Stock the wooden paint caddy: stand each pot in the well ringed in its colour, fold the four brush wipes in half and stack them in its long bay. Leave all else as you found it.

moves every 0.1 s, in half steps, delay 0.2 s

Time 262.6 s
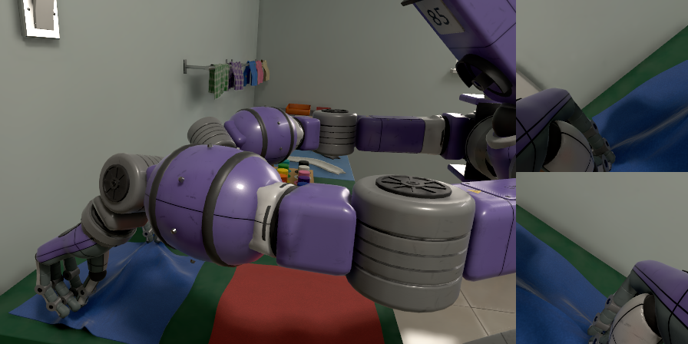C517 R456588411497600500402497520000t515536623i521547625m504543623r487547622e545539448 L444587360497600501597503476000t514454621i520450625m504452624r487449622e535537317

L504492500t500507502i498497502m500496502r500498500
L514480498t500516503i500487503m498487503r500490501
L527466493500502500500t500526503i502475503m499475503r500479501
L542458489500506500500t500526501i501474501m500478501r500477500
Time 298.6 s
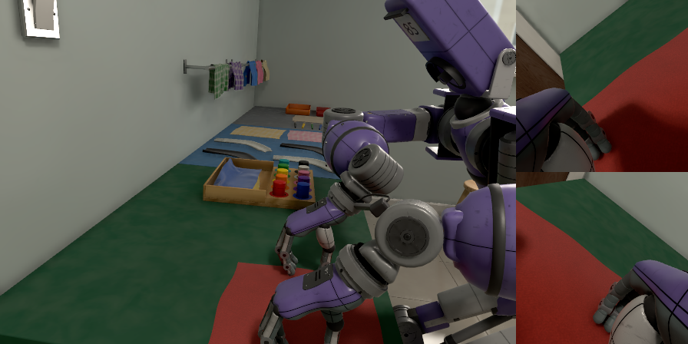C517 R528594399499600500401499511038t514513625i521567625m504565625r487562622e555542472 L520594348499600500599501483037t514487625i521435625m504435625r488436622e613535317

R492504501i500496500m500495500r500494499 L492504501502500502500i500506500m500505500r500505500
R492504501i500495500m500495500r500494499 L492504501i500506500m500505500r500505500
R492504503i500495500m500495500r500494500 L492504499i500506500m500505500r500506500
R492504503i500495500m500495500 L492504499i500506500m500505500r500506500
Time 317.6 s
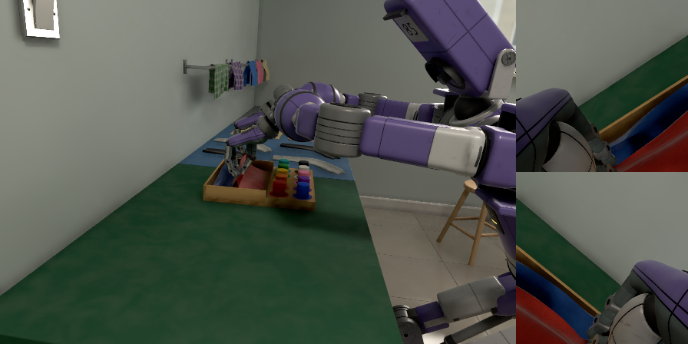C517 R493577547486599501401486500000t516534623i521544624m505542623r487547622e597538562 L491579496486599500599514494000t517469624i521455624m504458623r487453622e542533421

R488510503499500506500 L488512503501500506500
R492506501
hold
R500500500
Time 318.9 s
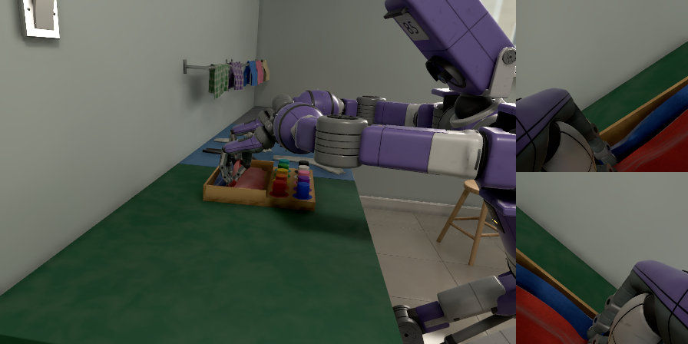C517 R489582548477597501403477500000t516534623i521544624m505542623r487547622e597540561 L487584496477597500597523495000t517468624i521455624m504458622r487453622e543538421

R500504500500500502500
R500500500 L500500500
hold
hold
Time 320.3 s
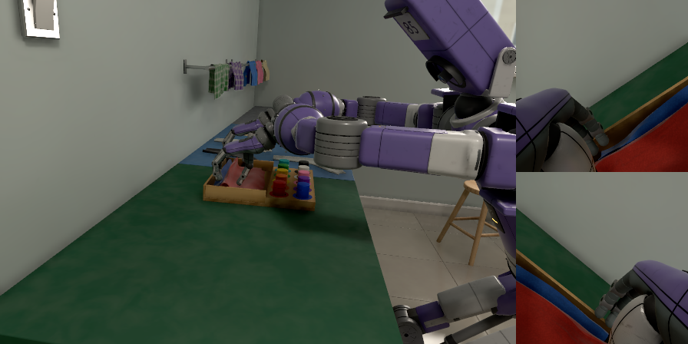C517 R489582548476597501403476500040t515518624i521574626m504571625r487575622e597541561 L487584496476597500597524494040t515482624i521425626m504429625r487425622e543539421

R500466500499500494500 L500468498501500494500
R500458500501500492500 L500458500499500494500
R502454500501500492500 L500452500499500492500
R500450500499500492500 L502450500499500490500
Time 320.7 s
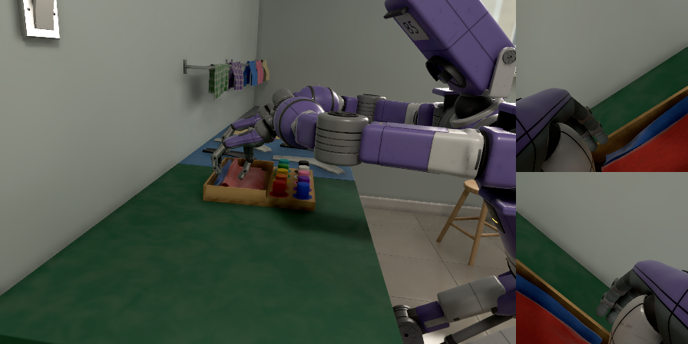C517 R489577547480598500402480500045t515517624i521577625m504577625r488578621e596539561 L487579496479598501598521495046t515484624i521423626m504423625r488423621e543536421

R500452500499500492500 L500454500501500492500
R500460498499498492500 L500460500501500492500
R500472500501500494500 L500470500501500494500
R500482500500500496500 L500482500
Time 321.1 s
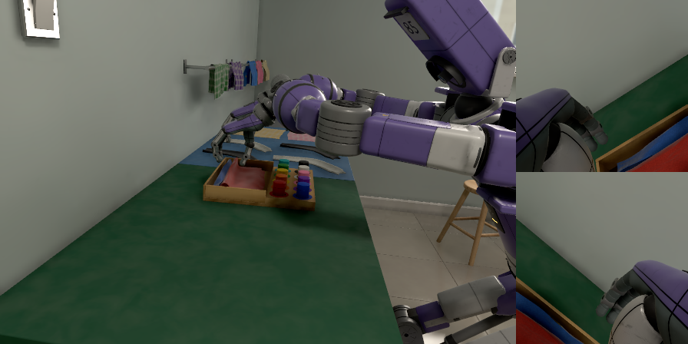C517 R489567547485599500401485500045t515517624i521577625m504577625r488578621e593535560 L488569496485599500599515494046t515484624i521423626m504423625r488423621e543532422

hold
hold
hold
hold
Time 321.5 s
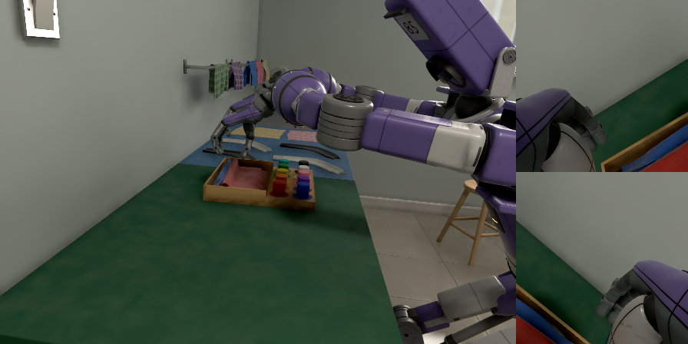C517 R490563547488599500401488500045t515517624i521577625m504577625r488578621e592533559 L488565496488599501599512494046t515484624i521423626m504423625r488423621e544529423

R504512498500500498500 L502510502498504498500
R508522499501498494500 L504520504499506494500e500502500
R510528497501498492500 L506526505499508492500
R511530495499498492500e498502500 L505528507499510492500
R511530495499498490500 L507530507499512490500
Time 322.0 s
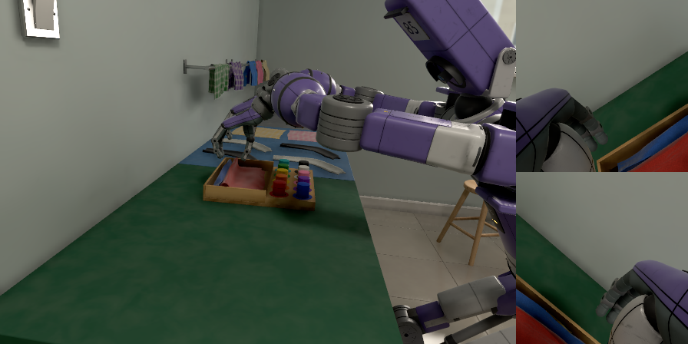C517 R491566547491600501400491499045t515517624i521577625m504577625r488578621e592534559 L488568496491600500599509492046t515484624i521423626m504423625r488423621e544530423

R510530497499498490500 L507532507499512490500
R511534495501498490500 L506532505499510490500
R510534497501498492500 L504532504499510492500
R508532497501498494500 L506530505499508492500
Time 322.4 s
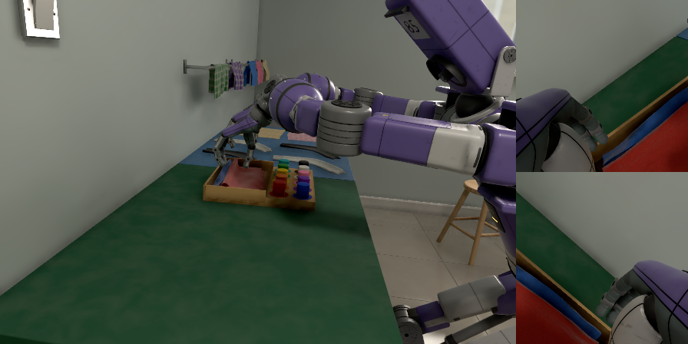C517 R493572546498600500400498498045t515517624i521577625m504577625r488578621e592535559 L490574498497600500599503484046t515484624i521423626m504423625r488423621e544532423

R508532499499498494500 L506532505501506494500
R504532498 L504530502
R502532498 L500528500
R502530498 L500526500
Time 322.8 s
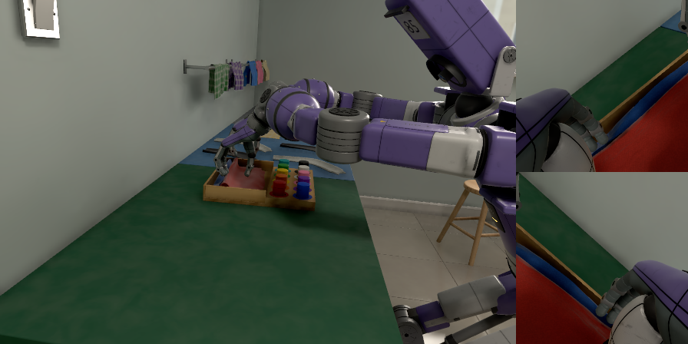C517 R495579546502600500400502496045t515517624i521577625m504577625r488578621e592537559 L491580499502600500598498479046t515484624i521423626m504423625r488423621e544536423

R502526500 L500522500
R500522500 L500520500
R500520500 L500518500
R500516500e502498502 L500514500
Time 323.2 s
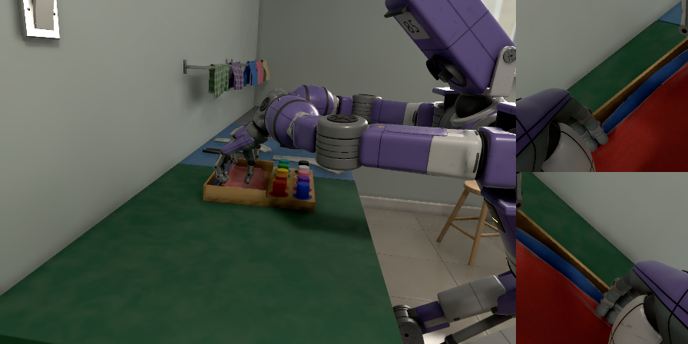C517 R495585545502600500400502496045t515517624i521577625m504577625r488578621e592539559 L491585499502600500598498479046t515484624i521423626m504423625r488423621e544539423

R500512500 L500512500
hold
hold
Ri500501501
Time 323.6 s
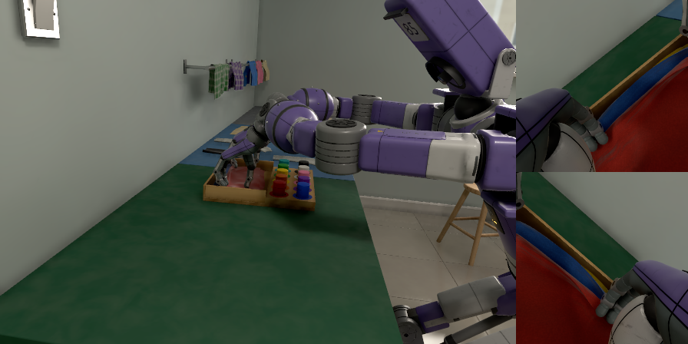C517 R496588545502600500400502496045t515517624i521576625m504576625r488578621e592540559 L491588498502600500598498479046t515484624i521423626m504423625r488423621e543541423

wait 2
R500494502 L500492500
R500486502i500502500m499501500 L500484500
R498474500 L500474500e500480500
R498468500 L500468500e500474502
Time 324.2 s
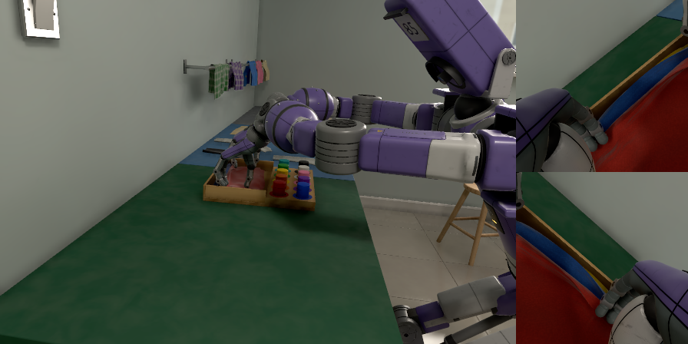C517 R496587546502600500400502496045t515517624i521576626m504576625r488578621e592539559 L491587498502600500598498479046t515484624i521423626m504423625r488423621e543541423

R500460500i500500499 L500460500
R500454500m501500500 L500454502
R500452498i500499500 L500452502
R500454498 L500456500e502468504
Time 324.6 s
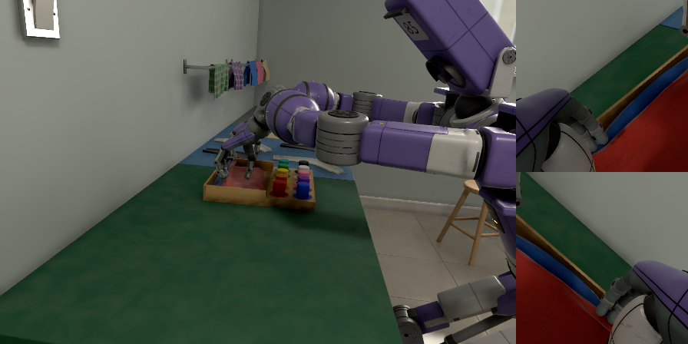C517 R495582546502600500400502496046t515517624i521578626m503577625r488578621e592537559 L491582498502600500598498479046t515484624i521423626m504423625r488423621e543537423

R500460500 L500460500e502462504
R500464500 L500464500e504466500
R500480500 L500478500e502484502
R500490500
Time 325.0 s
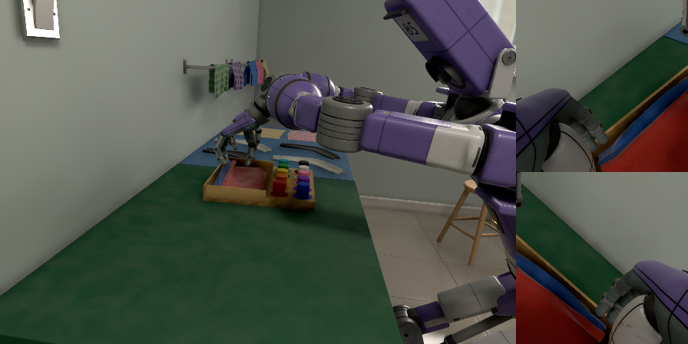C517 R495571545502600500400502496046t515517624i521577626m504577625r488578621e591534558 L491572499502600500598498479046t515484624i521423626m504423625r488423621e544531424

hold
hold
R506492505t500497500i500503500m500503500r500503500 L502490482t500502500i500497500m500497500r500497500
R511482511500502502500t500492500i500509500m500508500r500508500 L504478462500498502500t500508500i500492500m500492500r500491500
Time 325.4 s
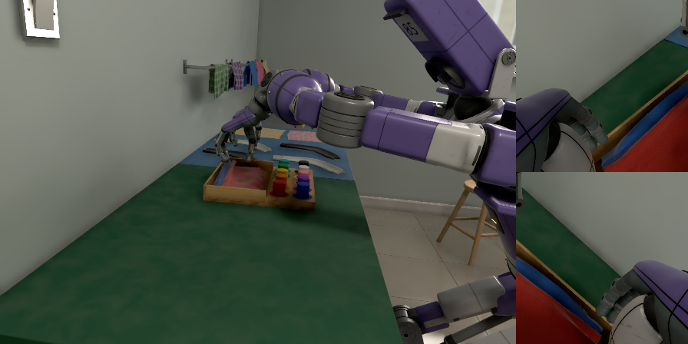C517 R495569545502600500400502496046t515517624i521577626m504577625r488578621e591533558 L491570499502600500598498479046t515484624i521423626m504423625r488423621e544529424

R516472516500504502500t500486500i500514500m500513500r500513500 L505466440t500513500i500487500m500487500r500486500
R518470516500504502500t500483500i500516500m500516500r500516500 L508462430500498502500t500517500i500484500m500484500r500484500
R522468521500504502500t500482500i500517500m500517500r500516500 L509460421t500518500i500483500m500483500r500484500
R525466525500506502500t500485499m500516500r500513500 L510462415500498502500t500516499i500488499m500484500r500485500e490482412
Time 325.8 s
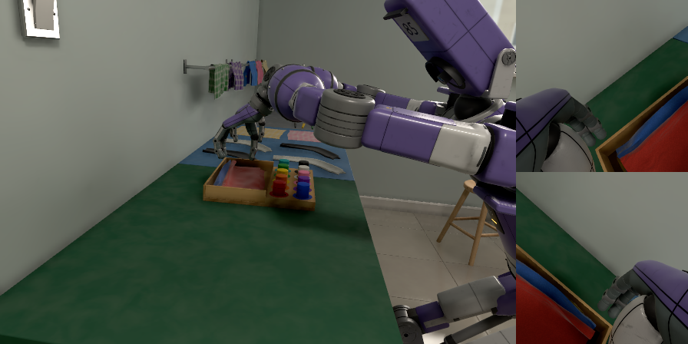C517 R498565548501600500400501498067t515506624i521588626m504588625r487588621e593532559 L492565490501600500598499480066t515493624i521412626m504412625r487411622e542527416

R533466530502506500500i500509498e533486514 L511468407i500492498r500490500e495484407
R537470532502506500500i500504499r500506500 L513480403500498500500e501486401
R538474537500506502500 L515488403e505496408
R540484539500508500500 L515492403498498498500e511502407
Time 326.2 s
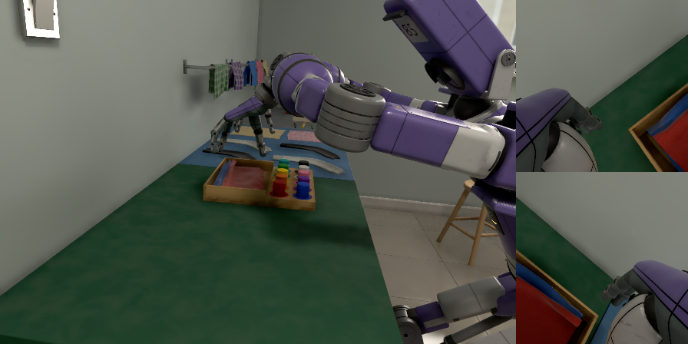C517 R503559553500600501400500501096t515489623i521604625m504606626r487604622e598531562 L494558472499600500598501481096t515511623i521399626m504394625r487394622e539524398

R542486541500508500500 L513492403498496500500e514506411
R540484539500506500500 L513490401e523500408
R538486537500506500500 L515492401
R534484534500506502500 L515488401500498500500
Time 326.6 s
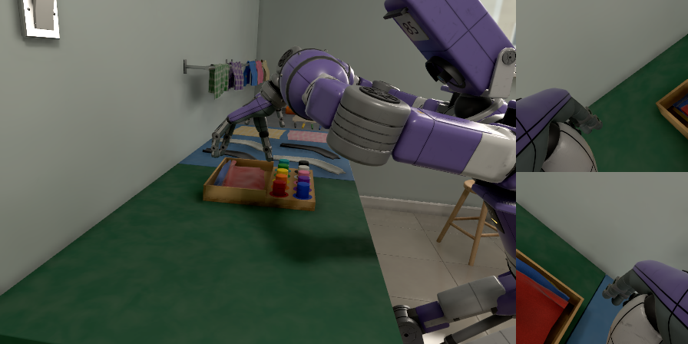C517 R512555561499600500400499507096t515488623i521606624m504606625r487607622e606529565 L497556452498600500598502483096t515512623i521398625m504394625r487393622e541523378

R533492530500506500500 L515494405
R531488530500506500500 L513490407500498500500
R527488527500504500500 L514492415
R524490523500504500500 L513494425500498500500
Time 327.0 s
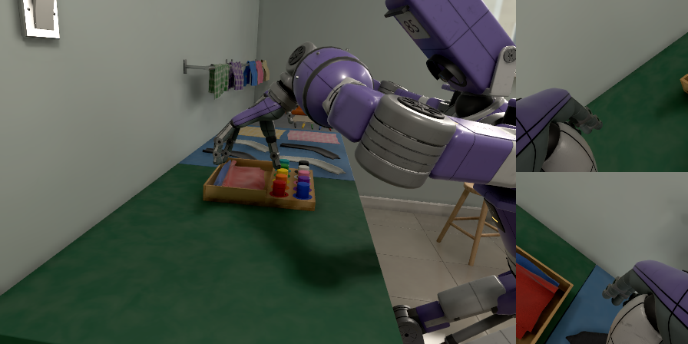C517 R519552568499600500401499511096t515488623i521606624m504606625r487607622e613529567 L500554432498600500599502484096t515512623i521398625m504394625r487393622e548525360

R520494520500504500500 L510494435e536500450
R520494518 L509494443
R516494516500502500500 L505494454
R513492514 L504496466500498500500
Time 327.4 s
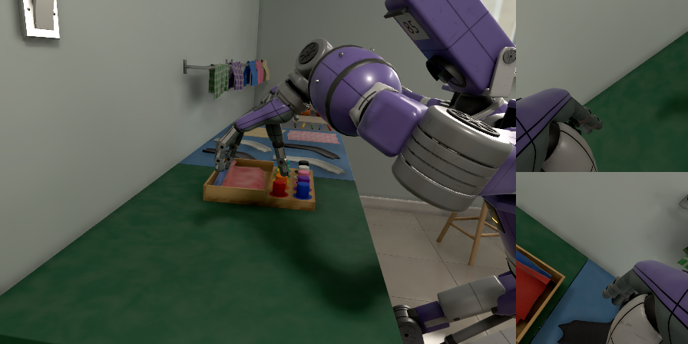C517 R523551572499600500401498514096t515488623i521606624m504606625r487607622e617530568 L503552417498600501599502485096t515512623i521398625m504394625r487393622e556526347

R507498509500502500500 L502498480
hold
L500500500
hold
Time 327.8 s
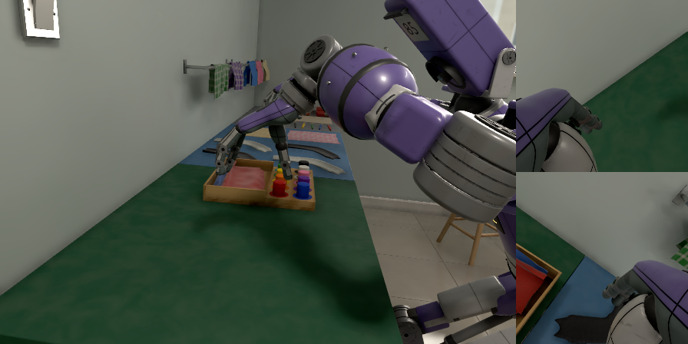C517 R526550575498600500401498515096t515488623i521606624m504606625r487607622e619531568 L504552411498600501599502486096t515512623i521398625m504394625r487393622e560527342

hold
hold
hold
hold
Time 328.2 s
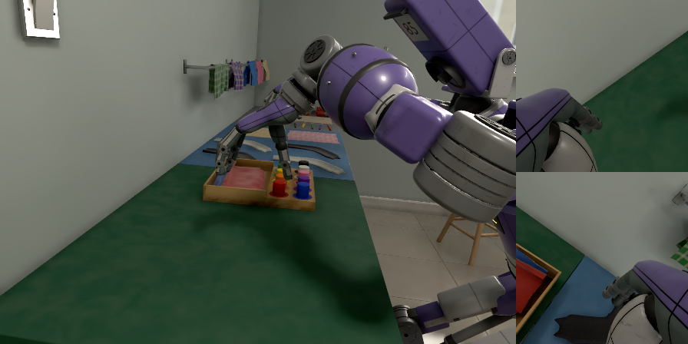C517 R526550575498600500401498515096t515488623i521606624m504606625r487607622e619531568 L504552411498600500599502486096t515512623i521398625m504394625r487393622e560527342

hold
hold
hold
hold
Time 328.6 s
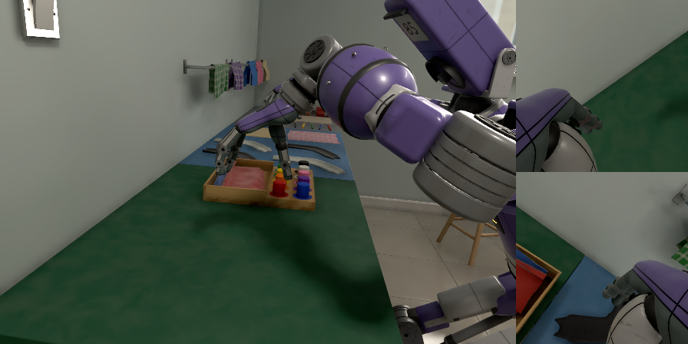C517 R526550575498600500401498515096t515488623i521606624m504606625r487607622e619531568 L504552411498600500599502486096t515512623i521398625m504394625r487393622e560527342

done
